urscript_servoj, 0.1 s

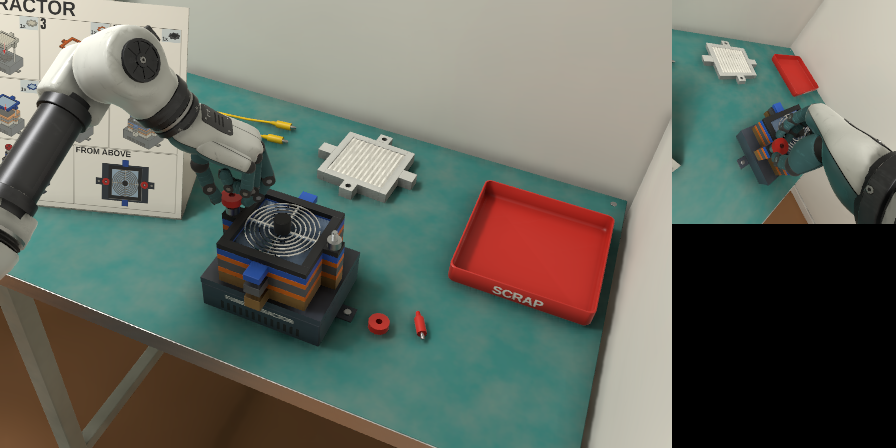R joints 11 13 101 -18 -90 53, 453 -382 147, 0 0 -100, 55 -84 0, 22, tips 16 28 125, 24 65 125, 6 65 125, -10 40 66, -22 39 59. Torso joints 451. Base. Camera -125 -735 733, 68 25 -69, 39 -92 6
servoj([0.1862, 0.2213, 1.7623, -0.3098, -1.5784, 0.9294])
rq_move(197)
set_thumb([0.016, 0.028, 0.125])
set_index([0.024, 0.065, 0.125])
set_middle([0.006, 0.065, 0.125])
set_ring([-0.010, 0.040, 0.066])
set_little([-0.022, 0.039, 0.059])
set_torso([0.451])
set_base([0.000, 0.000, 0.0000])

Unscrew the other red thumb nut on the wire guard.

servoj([0.0653, 0.4133, 1.8911, 0.0781, -1.3846, 0.5818])
rq_move(244)
set_thumb([0.017, 0.048, 0.118])
set_index([0.022, 0.055, 0.122])
set_middle([0.006, 0.058, 0.122])
set_ring([-0.010, 0.040, 0.063])
set_little([-0.021, 0.040, 0.057])
set_base([0.000, 0.000, 0.0002])
